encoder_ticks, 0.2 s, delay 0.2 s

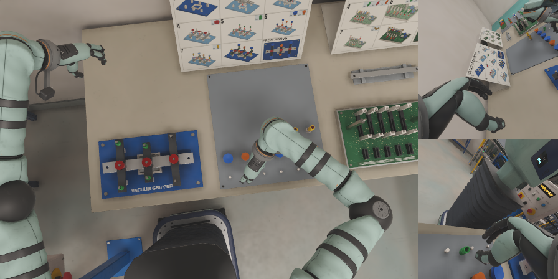R joints 44 67 -49 104 143 -105 -63, 355 -257 64, 0 0 -100, -70 71 0, 24, tips 13 21 104, 20 58 106, 5 58 105. L joints 91 31 -43 36 118 -95 -12, 662 122 296, 0 0 -100, -49 87 0, 50, tips 13 -8 105, 20 -71 106, 5 -71 106. Torso joints 296. Base. Camera 308 -125 1042, 17 -2 -99, -15 -99 0
2544,2809,1493,3226,3680,855,1333,24,13,21,104,20,58,106,5,58,105,3087,2404,1561,2453,3394,967,1915,50,13,-8,105,20,-71,106,5,-71,106,296,0,0,2048

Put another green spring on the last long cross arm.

2519,2817,1496,3206,3670,851,1297,24,13,21,104,20,57,106,5,58,105,3087,2404,1561,2453,3394,967,1916,50,13,-8,105,20,-71,105,5,-71,106,296,0,0,2048
